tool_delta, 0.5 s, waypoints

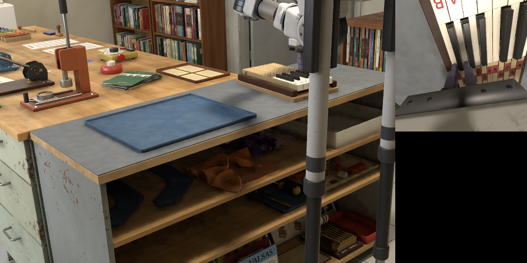R 381 497 2045, 0 100 0, -86 0 -52, 15. Camera 573, -2 34 94, 100 5 0

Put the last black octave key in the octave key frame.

R511500448500500500540
